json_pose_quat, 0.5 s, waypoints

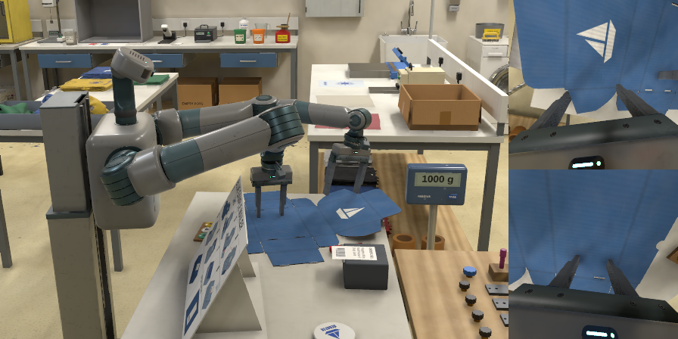R 481 103 817, -2 20 -98, -100 -9 0, 67. L 735 182 847, -21 -2 -98, -92 -35 20, 111. Base. Camera 308 -1780 1617, 6 94 -33, 100 -7 -2
{"right": {"position": [0.481, 0.103, 0.817], "rotation": [0.069, -0.734, 0.671, 0.077], "gripper": 0.067}, "left": {"position": [0.735, 0.182, 0.847], "rotation": [0.067, 0.817, -0.567, -0.081], "gripper": 0.111}, "base": [0.000, 0.000, 0.000]}

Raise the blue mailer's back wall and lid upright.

{"right": {"position": [0.482, 0.103, 0.803], "rotation": [0.069, -0.733, 0.672, 0.078], "gripper": 0.068}, "left": {"position": [0.687, 0.189, 0.913], "rotation": [0.173, 0.746, -0.642, -0.034], "gripper": 0.110}}
